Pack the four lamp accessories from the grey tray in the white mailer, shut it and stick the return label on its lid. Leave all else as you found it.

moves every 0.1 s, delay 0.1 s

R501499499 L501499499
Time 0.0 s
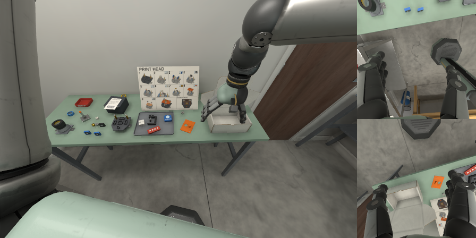C548 R543584329500600499402500520126t500425645i523574647m500574647r477574647e596495277 L366576316500600500598500481126t500576645i523426647m500426647r477426647e440492309

R501497499 L501497499
R501491498e499493501 L501491498e501492501
R501484498e500484501 L501483498e501484501
R501478498e499479501 L501476498e500479500
R501474498e498478500 L501473498e501478498
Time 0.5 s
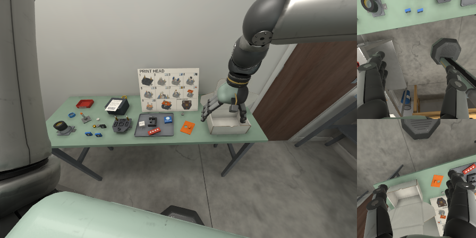C548 R544584329500600499402500520126t500425645i523574647m500574647r477574647e596496277 L366576316500600500598500481126t500576645i523426647m500426647r477426647e440493308

R500475499e498479500 L501475499e501479499
R500479499e499481502 L501479499e500481501
R501481499e500481502 L501480499e500481501
R501480499e500481501 L501479499e500480501
R501479498e499481501 L501479498e500480501
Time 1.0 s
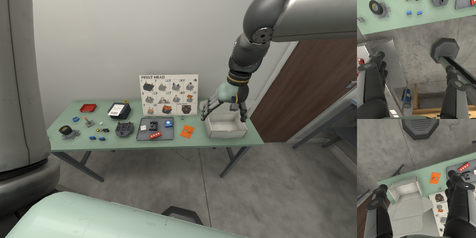C548 R544582329500600499402500520126t500425645i523574647m500574647r477574647e596496277 L366575316500600500598500481126t500576645i523426647m500426647r477426647e440492308

R501479498e499480501 L501478498e500480501
R501482498e500481502 L501482498e500481502
R501489498e500486504 L501489498e500486503
R501496499
hold
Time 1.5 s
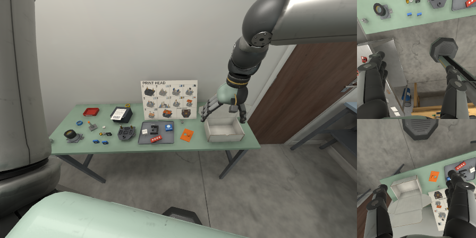C547 R543584329500600499402500520126t500425645i523574647m500574647r477574647e596495277 L366576316500600500598500481126t500576645i523426647m500426647r477426647e440492309

hold
hold
hold
B502499499
B509495494
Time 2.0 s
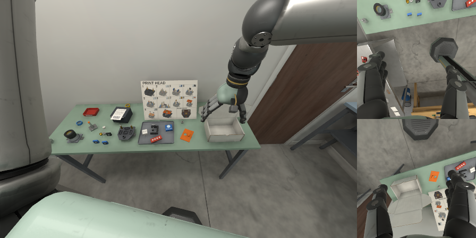C548 R544584329500600499402500520126t500425645i523574647m500574647r477574647e596495277 L366577316500600500598500481126t500576645i523426647m500426647r477426647e440492309

B520488487
B531482480
B539477474
B544474470
B545472470
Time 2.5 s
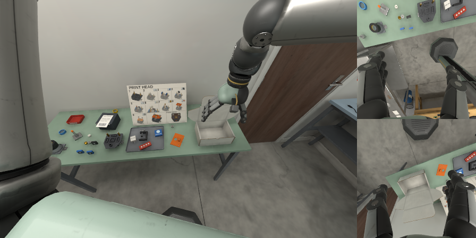C547 R545584329500600499402501520126t500425645i523574647m500574647r477574647e598496278 L367577316501600500598499481126t500576645i523426647m500426647r477426647e442492310

B543473471
B537477474
B530482479
B521488486
B509495493
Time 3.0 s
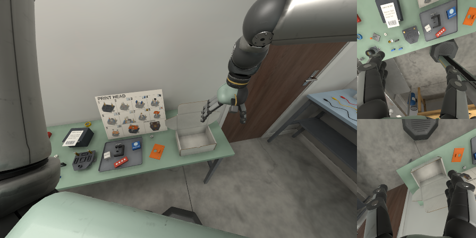C548 R543584328500600499402500520126t500425645i523574647m500574647r477574647e594495275 L365576315500600499598500481126t500576645i523426647m500426647r477426647e437491306

hold
hold
hold
L501499501
hold
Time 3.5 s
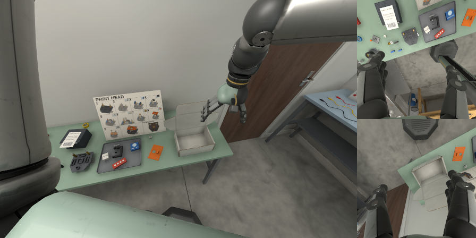C547 R544584329500600499402501520126t500425645i523574647m500574647r477574647e597495278 L366577316501600500598499481126t500576645i523426647m500426647r477426647e441492309

hold
hold
hold
hold
R505497503500494500500t500501500i500499500m500499500r500499500 L494500508498499507500t500499500i500501500m500501500r500501500
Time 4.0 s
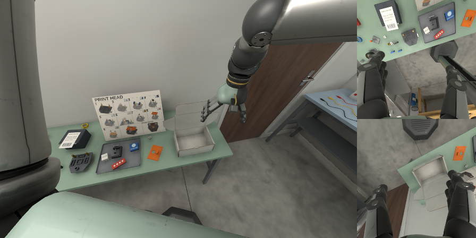C548 R543584329500600499402500520126t500425645i523574647m500574647r477574647e596495277 L366576315500600500598500481126t500576645i523426647m500426647r477426647e440492308

R512497510500487500500t500504500i500496500m500496500r500496500 L488501521496497514500t500495500i500505500m500505500r500505500
R517500515500482500500t500507500i500492500m500492500r500492500 L483502532494496521500t500492500i500508500m500508500r500508500
R519502517500480500500t500510500i500491500m500491500r500491500 L478502540493496528500t500490500i500510500m500510500r500510500
R520504517500478500500t500510500i500490500m500490500r500490500 L474503543493496533500t500490500i500510500m500510500r500510500
R519505517500477500500t500509499i500490499m500490499r500490499 L471505544494496536500t500492500i500510500m500510500r500510500
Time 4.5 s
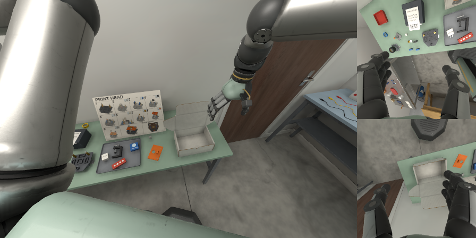C548 R551584336500600499400500491113t500434646i523564647m500564647r477564647e596495277 L355577331465593489593533485112t500566645i523436647m500436647r477436647e452504318

R519506517501476500500t500507499i500489499m500489499r500489499e494500504 L471506543496497538500t500493500i500510500m500510500r500510500e535568521
R518506517501476500500t500506500i500490500m500490500r500490500 L472507542498499538500t500494500i500511500m500511500r500511500
R518507516501477500500t500506500i500490500m500490500r500490500 L475507540499502539500t500493500i500511500m500511500r500511500
R518510516500476500500t500507500i500489500m500489500r500489500 L477508538501504540500t500493499i500511500m500511500r500511500
R518513516500476500500t500509500i500488500m500488500r500488500e499513513 L480509535504508540500t500492499i500511500m500511500r500511500
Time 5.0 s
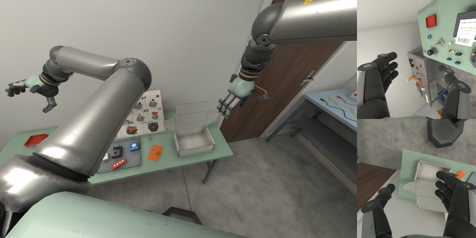C548 R560588345500600499412500452089t500442645i523550647m500550647r477550647e594496278 L340580353417553482556581485089t500557646i523451647m500451647r477451647e469541328

R517513516501477500500t500510500i500488500m500488500r500488500e503518514 L482509531505511539500t500491500i500512500m500512500r500512500
R517514515501477500500t500510499i500488500m500488500r500488500e502518513 L486508526505514537500t500491500i500512500m500512500r500512500
R516515513501476499500t500510500i500495500m500495500r500495500e500517514 L489507521506518536500t500490500i500512500m500512500r500512500
R515516513501476499500t500509500i500495500m500495500r500495500e499517514 L492506517505522535500t500490500i500512500m500512500r500512500
R514517513500477500500t500510500e499519514 L496505514504526534500t500490500i500512500m500512500r500512500
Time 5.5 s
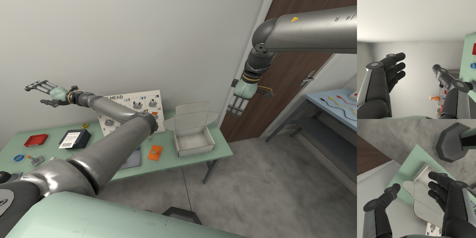C548 R569596354500600499442500418061t500455645i523533647m500533647r477533647e595503284 L331583371401487505486599490060t500546645i523468647m500468647r477468647e467586321

R514518513500477500500t500511500i500497500m500497500r500497500e498520514 L501503511502530532500t500490500i500506500m500506500r500506500
R515519514501476500500t500504500i500497500m500497500r500497500e498520513 L505502509500534531500t500489500i500505500m500505500r500505500
R516519514501476500500t500514497i500491498m500491498r500491498e497519513 L509501507496537529500t500488500
R515517513500477500500t500502500i500499500m500499500r500499500e496520513 L511501504492539526500t500488500
R513516511501479500500t500505499i500499500m500499500r500499500e495519513 L513500501488539523500t500492498i500505499m500505499r500505499
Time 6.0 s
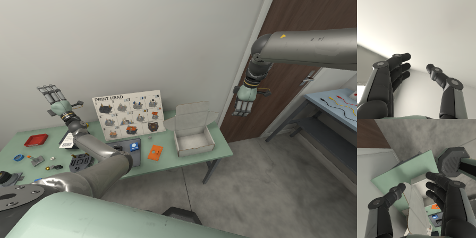C548 R579607363500600500488500401039t500469644i523526646m500526646r477526646e595513290 L335586380448437557434572520032t500529645i523479647m500479647r477479647e440621298

R512515510501481500500t500498501i500504501m500504501r500504501e495518511 L514499500485539521500t500498500i500500499m500500499r500500499
R512512509501484500500e495517510 L518497501480539519500t500497500i500499500m500499500r500499500
R509509506500487500500e495513508 L522496502476538517500
R505505502500493500500 L525497502474534514500e422448477
R503502500 L527497502472531513500e429438480
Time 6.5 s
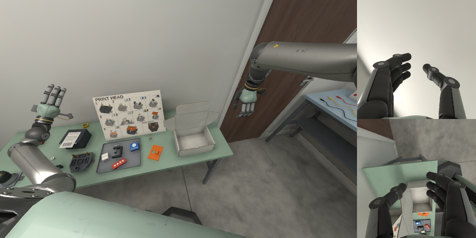C548 R584614369500600500519500402043t500469645i523530647m500530647r477530647e594521296 L347588383522458588436562545025t500523645i523480647m500480647r477480647e395617275

L530500501469527512500e440433484
L531502499467524512500e452425492
L531506497469519511500e465430499
L530509495470515510500e476436505
L530514491471512510500
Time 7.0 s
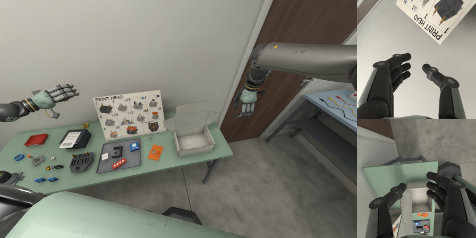C548 R585615369500600500519500402043t500468645i523530647m500530647r477530647e594522296 L363593383563517576440573533024t500522645i523480647m500480647r477480647e366583268

L527515487473510511500
L525519483474508511500e493446504
L524523480475506511500
L526528477477505510500
L527529475479504510500
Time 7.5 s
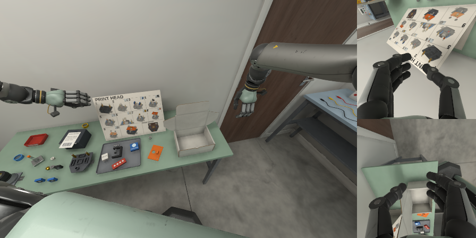C548 R584614369500600500519500402043t500468645i523530647m500530647r477530647e594522296 L376605375565562545429570507024t500522645i523480647m500480647r477480647e360553270

L529533475480503510500
L530533476482502510500
L529534474482502511500
L528533473484502512500
L528535471486501514500
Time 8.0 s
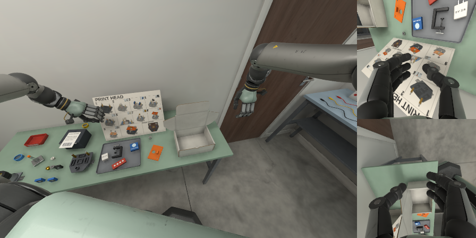C548 R584614369500600500519500402043t500468645i523530647m500530647r477530647e594522296 L389622363553583518418556489024t500522645i523480647m500480647r477480647e364535276

L526536471487500515500
L523537471490499518500
L521539472493499520500
L520536475497499520500
L519534477500499519500
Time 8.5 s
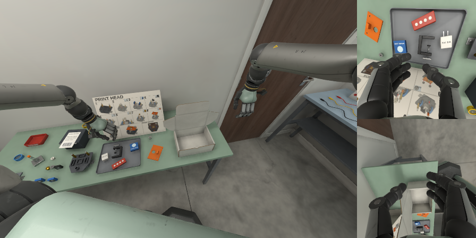C548 R584614369500600500519500402043t500468645i523530647m500530647r477530647e594522296 L403646346521598497404519479024t500522645i523480647m500480647r477480647e370530287

L516526482503500515500
L512516488503500510500
L507507493502500505500
L503502497
hold
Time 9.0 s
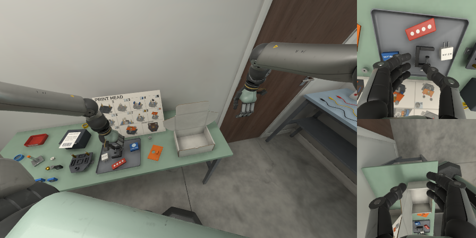C548 R584614369500600500519500402043t500468645i523530647m500530647r477530647e594521295 L408657339500600500402500479024t500522645i523480647m500480647r477480647e378529298

hold
hold
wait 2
R501499497
R502499496 L501497498
hold
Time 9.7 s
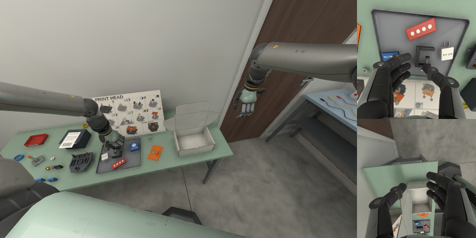C548 R584614369500600500519500402043t500468645i523530647m500530647r477530647e594521295 L409657339500600500402500479024t500522645i523480647m500480647r477480647e378529298

hold
hold
L499510502
L498521506
L497527508
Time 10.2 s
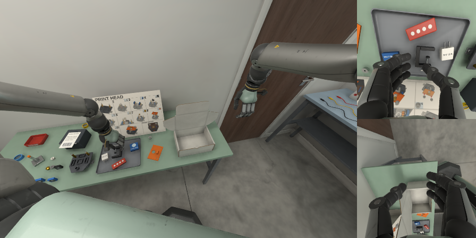C548 R584614369500600500519500402043t500468645i523530647m500530647r477530647e594521295 L409659340500600500402500479024t500522645i523480647m500480647r477480647e379530299

L498527508500501500500
L498523504
L500517501
L501514500e515504515
L501513499501500500500e528493523
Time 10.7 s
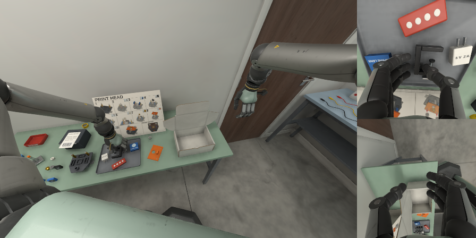C548 R584614368500600500519500402043t500468645i523530647m500530647r477530647e595521295 L407672343500600499402500480024t500522645i523480647m500480647r477480647e384538307

Le523494518
L500508499
hold
hold
L499504498t500498500i500500501m500500501r500501501
